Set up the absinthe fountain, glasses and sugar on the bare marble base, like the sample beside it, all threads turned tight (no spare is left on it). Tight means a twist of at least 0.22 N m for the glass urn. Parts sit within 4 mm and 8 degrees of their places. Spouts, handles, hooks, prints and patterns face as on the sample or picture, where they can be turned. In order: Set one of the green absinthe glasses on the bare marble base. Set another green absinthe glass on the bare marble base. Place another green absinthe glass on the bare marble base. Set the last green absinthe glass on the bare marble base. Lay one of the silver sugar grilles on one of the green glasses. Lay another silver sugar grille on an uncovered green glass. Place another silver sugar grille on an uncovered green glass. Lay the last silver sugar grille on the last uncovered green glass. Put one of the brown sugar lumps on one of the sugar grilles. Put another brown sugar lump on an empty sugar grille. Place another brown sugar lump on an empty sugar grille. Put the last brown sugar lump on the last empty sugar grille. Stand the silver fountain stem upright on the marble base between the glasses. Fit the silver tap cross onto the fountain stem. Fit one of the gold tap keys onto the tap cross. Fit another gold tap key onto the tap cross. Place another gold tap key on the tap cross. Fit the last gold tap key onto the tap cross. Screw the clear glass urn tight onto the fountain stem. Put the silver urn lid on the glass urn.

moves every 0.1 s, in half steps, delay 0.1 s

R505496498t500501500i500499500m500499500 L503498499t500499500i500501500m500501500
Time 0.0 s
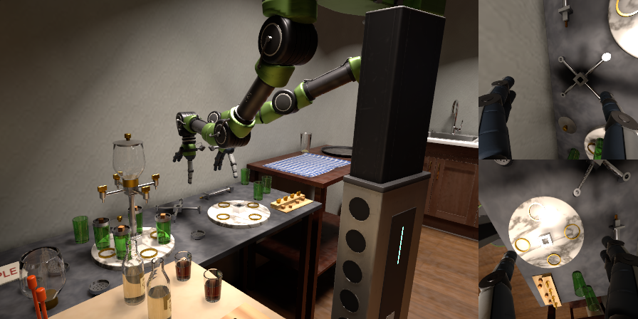C513 R487601608500600500441500581126t500425646i512574647m488574647e550520582 L438601609472588539552548429126t500575645i512426647m488426647e496545529

R507500503501498503500t500509500i500491500m500491500 L502492496500502500500t500491500i500509500m500509500
R512504512503496503500t500512500i500488500m500488500 L500484496502504501500t500488500i500512500m500512500
R521516533507490509500t500511500i500489500m500489500 L492468488503514503500t500489500i500511500m500511500
R532528554511484515500t500510499i500490499m500490499 L485452479507526505500t500489500i500511500m500511500
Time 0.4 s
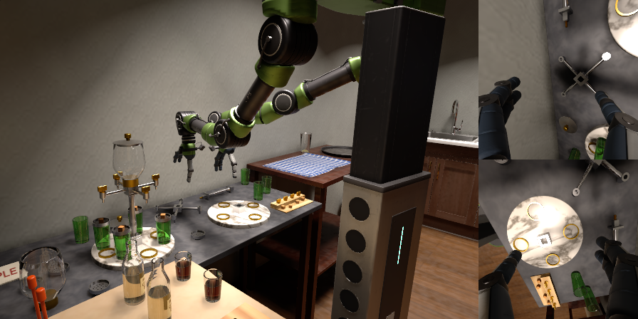C513 R487601609499600500440499580115t500433646i512565647m488565647e550520583 L438600609472588539551548429116t500567646i512434647m488434647e496545529

R548538578517474522500t500511500i500489500m500489500 L474442463510544508500t500489500i500511500m500511500
R564546596522466524500t500511500i500489500m500489500 L466438447511558509500t500489500i500511500m500511500
R580546605527460524500t500504500i500497500m500497500 L463442433512570514500t500497500i500502500m500502500
R591544605530456521500t500516500i500488500m500488500 L467452423511576515500t500485500i500512500m500512500
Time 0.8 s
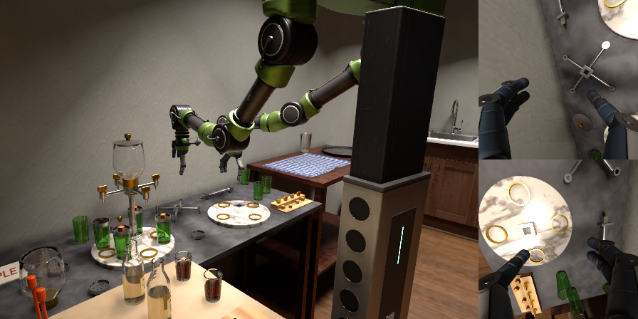C513 R494608622487599509430485570086t500448646i512551647m488551647e559532583 L433591603480584550530554421087t500553646i512449647m488449647e495547525

R602538599530454517500t500502500i500499500m500499500 L475462418510580517500t500498500i500501500m500501500
R614532591531452513500t500516499i500487500m500487500 L486472414508582518500t500485499i500512500m500512500
R625524580530452506500t500496500i500502500m500502500 L497478412504584521500t500503500i500499500m500499500
R634518569530450500500 L509482411502584522500
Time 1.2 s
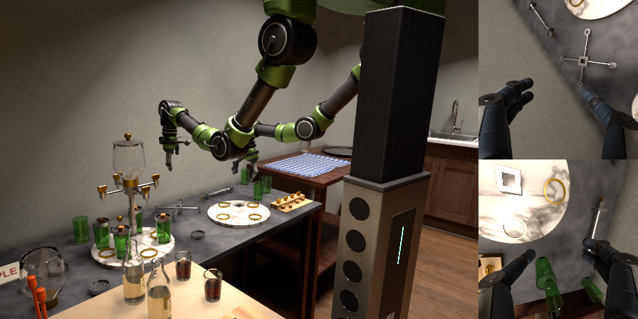C513 R509614638474595519418468547067t500459646i512543647m488543647e574546582 L429585591497580560490559420069t500542646i512456647m488456647e494552515

R639512556528452494500t500492500 L522484410499582523500t500507500
R644508545526452489500 L535488411496582524500
R647502533524454484500 L548490411493580527500
R648496525524456479500 L558492413490580528500
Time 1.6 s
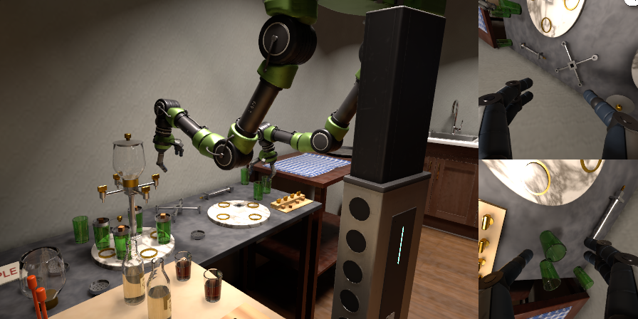C513 R531616648470592525408465518079t500452646i512547647m488547647e590557575 L433583577513581557448555434078t500549646i512453647m488453647e498557507

R650494515521460476500 L569494416486578529500
R650490504518462473500 L579494420483578530500
R649490495515464469500 L590496425481578531500
R647492490514466467500 L595498427480576533500
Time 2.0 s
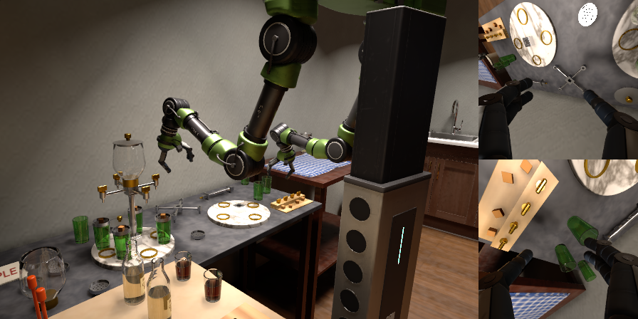C513 R555615650475592529403476493079t500451646i512548647m488548647e604564566 L444582563522587543417540461079t500549646i512453647m488453647e506563499

R636496485511472468500 L603498430477574534500
R619502484510476470500 L608500432475574535500
R590508486507482477500 L609504435470570535500
R561512489505488483500 L609512441470568535500
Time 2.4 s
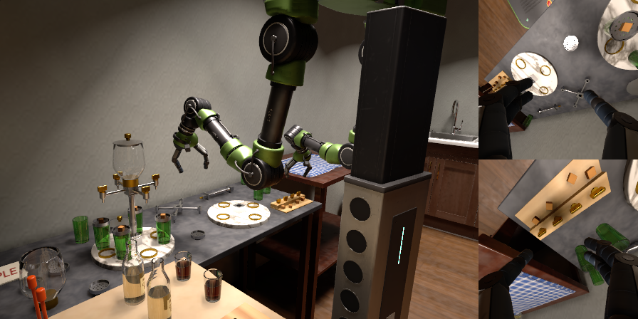C513 R576615649486594532403494476079t500451646i512548647m488548647e614568556 L460582552518596523402520495079t500549646i512453647m488453647e520568490

R534510492 L598522447472560532500
R517506496 L583532456475550529500
L561534467481536520500
L539530479488524514500
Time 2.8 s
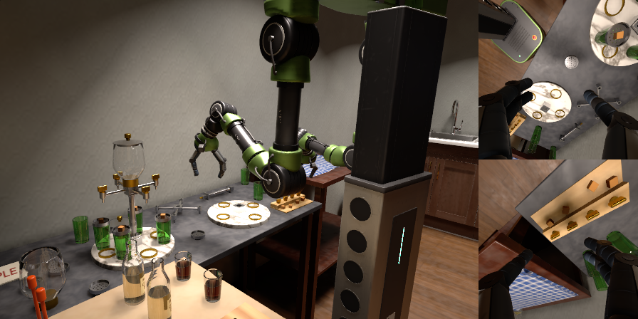C513 R582617648490594533404500472079t500451646i512548647m488548647e617569552 L475586543504600504403503525079t500549646i512453647m488453647e534569477

L522520488
L511512494
hold
R501498498
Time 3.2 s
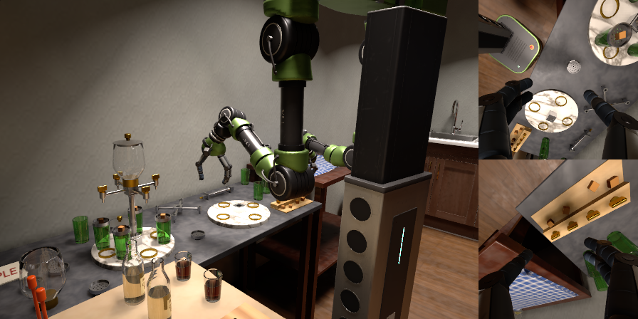C513 R582617648490594533404500472079t500451646i512548647m488548647e617569552 L478589541500600500405500532079t500549646i512453647m488453647e539569470

L501500498
hold
hold
hold
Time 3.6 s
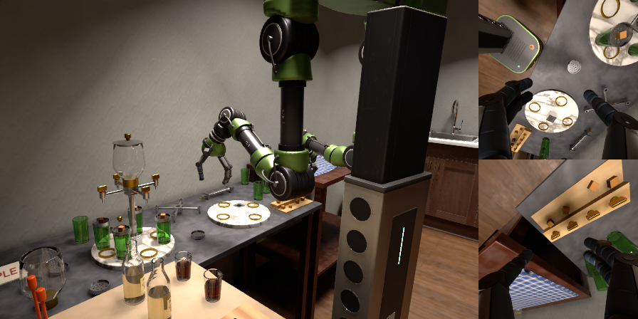C513 R582617648490594533404500472079t500451646i512548647m488548647e617569552 L479589541500600500405500532079t500549646i512453647m488453647e539569470

R502498496
L502498496
hold
hold
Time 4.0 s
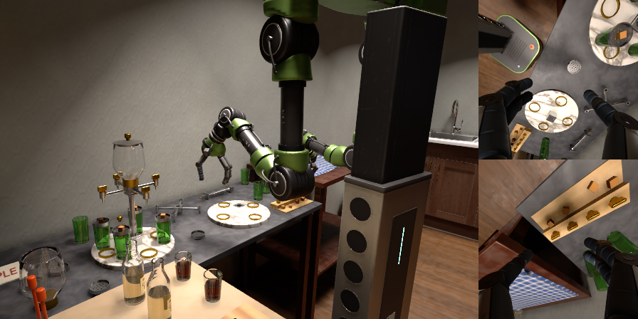C513 R582617647490594533404500472079t500451646i512548647m488548647e617569552 L478589541500600500405500532079t500549646i512453647m488453647e539569470

hold
hold
B502500501
B508498502
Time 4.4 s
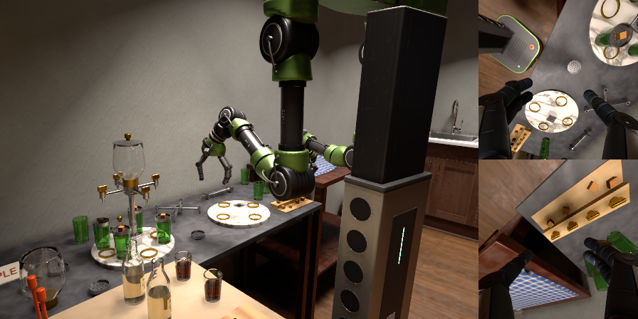C513 R582616647490594533404500472079t500451646i512548647m488548647e617569551 L479589541500600500405500532079t500549646i512453647m488453647e539569470

B517496505
B526495508
B534493510
L497502507 B541492511
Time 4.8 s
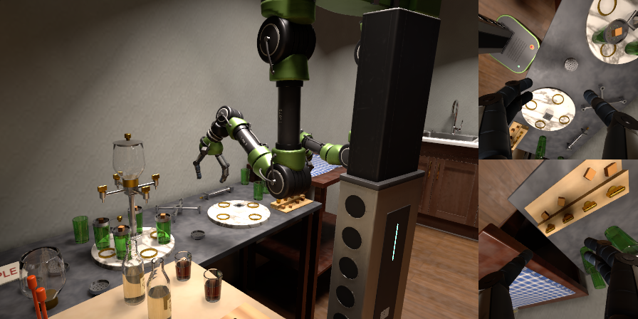C513 R578616652490594533404500471079t500451646i512548647m488548647e614569558 L476589544500600500405500531079t500549646i512453647m488453647e537569475

B547490513
B553490516
B557489517
B560489518
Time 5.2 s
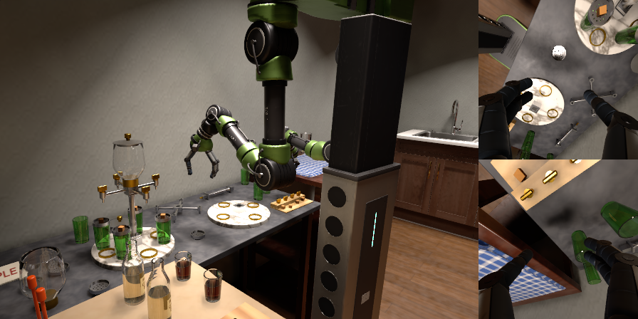C513 R563616670489594532406500467079t500451646i512548647m488548647e603569576 L465589559500600500404500527079t500549646i512453647m488453647e529569491

B561488518
B562488518
B561488518
B559488517
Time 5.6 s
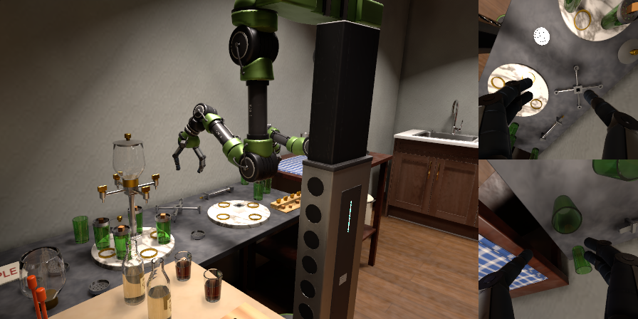C513 R540617695487594531408500462079t500451646i512548647m488548647e587569601 L449589578500600500402500521079t500549646i512453647m488453647e518569511

B556489517
B552490515
B547491514
B540492512
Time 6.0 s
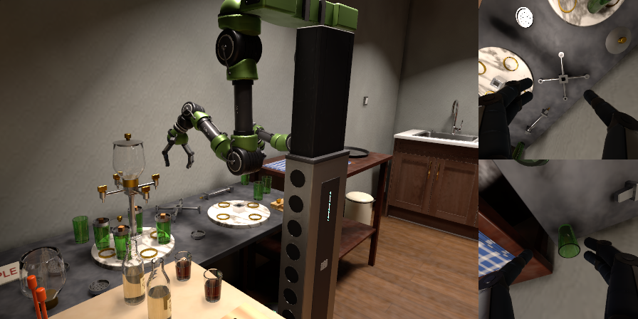C513 R520617714485594531410500457079t500451646i512548647m488548647e572569622 L435589593500600500401500517079t500549646i512453647m488453647e507569529

B533493510
B525495507
R504496495 B517496505
B508498502
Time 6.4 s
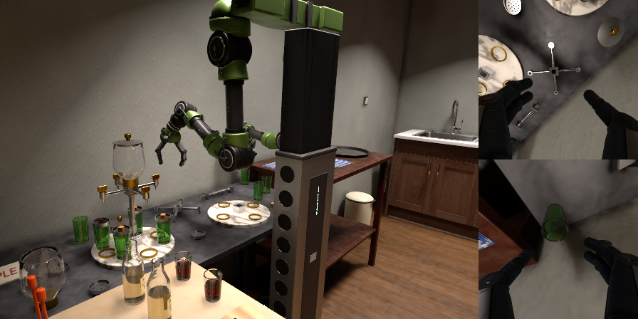C513 R510617723485594530411500455079t500451646i512548647m488548647e562569635 L427589600500600500401500514079t500549646i512453647m488453647e500569540

hold
hold
hold
hold
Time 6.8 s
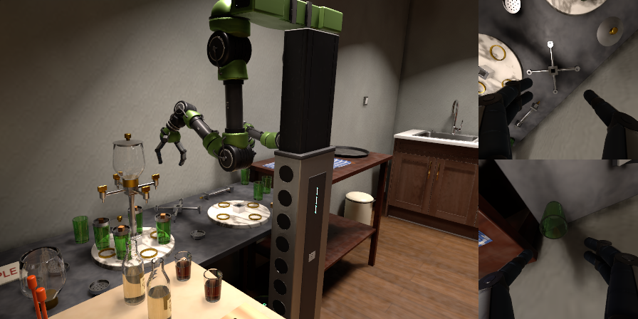C513 R509616724484594530411500455079t500451646i512548647m488548647e561569637 L426589601500600500401500514079t500549646i512453647m488453647e499569542

hold
hold
hold
hold
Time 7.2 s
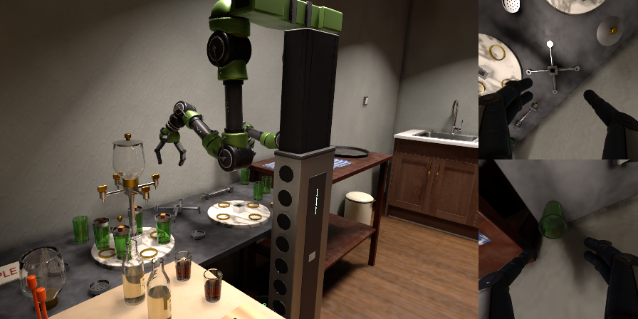C513 R508617725485594530411500455079t500451646i512548647m488548647e560569637 L426589601500600500401500514079t500549646i512453647m488453647e499569542

hold
hold
hold
hold
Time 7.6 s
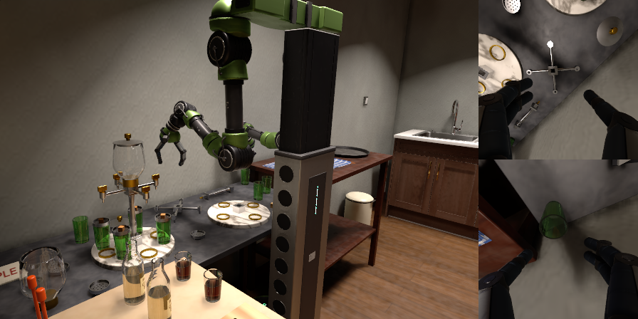C513 R508616724484594530411500455079t500451646i512548647m488548647e561569637 L426589601500600500401500514079t500549646i512453647m488453647e499569542

R503506497
R506512496
R512524492
R515530491500502500500
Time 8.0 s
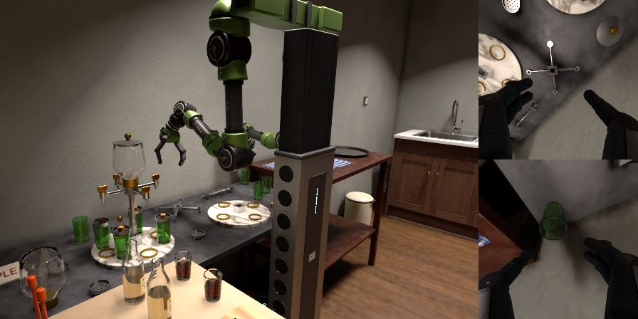C513 R508617724485594530411500455079t500451646i512548647m488548647e561569637 L426589601500600500401500514079t500549646i512453647m488453647e499569542

R515532491
R512526492
R508516497
hold
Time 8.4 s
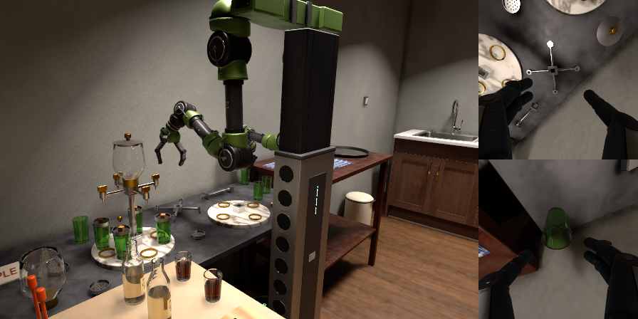C513 R511622723485594530410500456079t500451646i512548647m488548647e562569635 L426589601500600500401500514079t500549646i512453647m488453647e499569542

R503502499
hold
hold
R502502496t500504500i500496500m500496500
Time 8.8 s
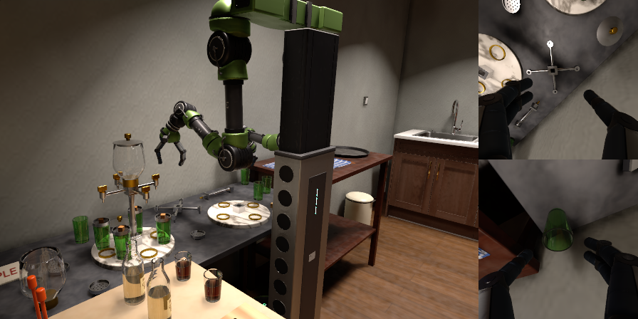C513 R511623723485594530410500456079t500451646i512548647m488548647e562569635 L426589601500600500401500514079t500549646i512453647m488453647e499569542

R501508492
R502520490t500504500i500496500m500496500
R502532490t500504500i500495500m500495500
R503540493i500498500m500498500
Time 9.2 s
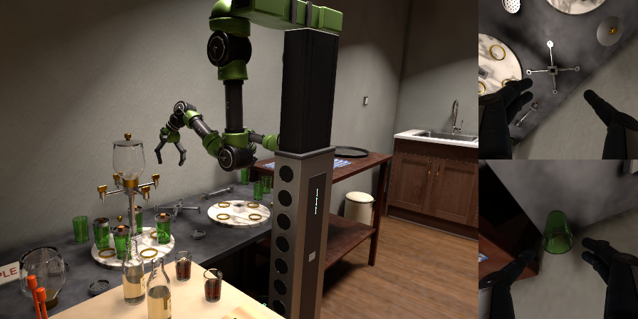C513 R511624723485594530410500456072t500455646i512544647m488544647e563569635 L426589601500600500401500514079t500549646i512453647m488453647e499569542

R502544496t500515498i500489499m500489499
R501538498t500505499i500496499m500496499
R501528498t500499500i500500499m500500499
Rt500494500i500503500m500503500
